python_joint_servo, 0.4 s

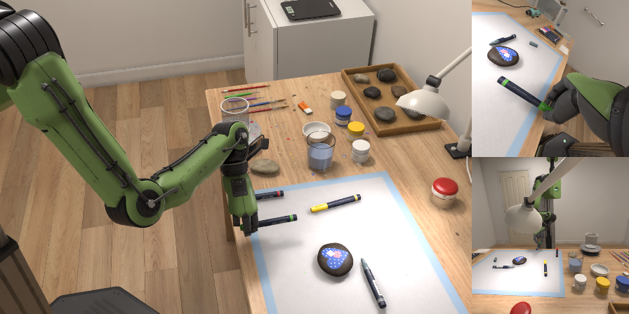R joints 1 26 89 -113 129, 335 -415 67, 4 3 -100, -70 -71 -5, 11, tips 15 34 125, 24 60 125, 7 60 126, -10 42 56. Torso joints 804. Camera -302 -896 980, 59 47 -66, 58 -81 -5
arm.servo_j([0.017, 0.459, 1.555, -1.966, 2.248])
arm.gripper.move(0.011)
arm.move_thumb(0.015, 0.034, 0.125)
arm.move_index(0.024, 0.060, 0.125)
arm.move_middle(0.007, 0.060, 0.126)
arm.move_ring(-0.010, 0.042, 0.056)
torso.move(0.804)

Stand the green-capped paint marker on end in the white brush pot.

arm.servo_j([0.016, 0.464, 1.580, -1.952, 2.179])
arm.gripper.move(0.000)
arm.move_thumb(0.017, 0.055, 0.118)
arm.move_index(0.022, 0.051, 0.122)
arm.move_middle(0.006, 0.050, 0.121)
arm.move_ring(-0.010, 0.043, 0.055)
